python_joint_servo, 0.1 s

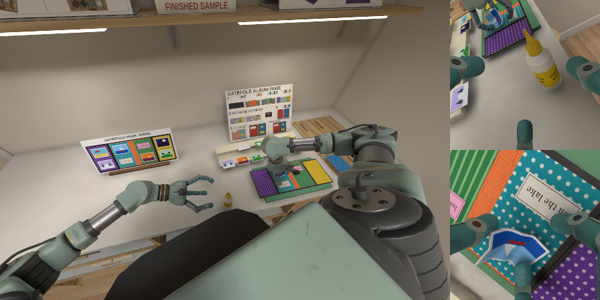R joints 44 70 -76 112 91 -109 6, 311 -470 38, -17 -34 -92, 21 90 -37, 57, tips 0 -37 146, 31 18 147, -33 16 145. L joints 48 26 -79 96 126 -49 35, 359 -106 119, -28 -88 -38, -96 28 6, 86, tips 0 51 146, 44 -25 147, -45 -26 147. Torso joints 492. Base. Head -29 49. Camera 94 -38 685, 58 -31 -75, -48 -88 0
right.servo_j([0.761, 1.226, -1.333, 1.963, 1.591, -1.901, 0.107])
right.gripper.move(0.057)
right.move_thumb(0.000, -0.037, 0.146)
right.move_index(0.031, 0.018, 0.147)
right.move_middle(-0.033, 0.016, 0.145)
left.servo_j([0.837, 0.452, -1.381, 1.676, 2.203, -0.854, 0.618])
left.gripper.move(0.086)
left.move_thumb(0.000, 0.051, 0.146)
left.move_index(0.044, -0.025, 0.147)
left.move_middle(-0.045, -0.026, 0.147)
torso.move(0.492)
base.move(0.000, 0.000, 0.000)
head.move(-0.498, 0.850)

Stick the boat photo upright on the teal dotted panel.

right.servo_j([0.752, 1.229, -1.338, 1.959, 1.590, -1.893, 0.100])
right.gripper.move(0.080)
right.move_thumb(0.000, -0.044, 0.147)
right.move_index(0.033, 0.019, 0.147)
right.move_middle(-0.051, 0.035, 0.147)
left.servo_j([0.837, 0.450, -1.380, 1.673, 2.206, -0.856, 0.617])
left.move_middle(-0.045, -0.026, 0.146)
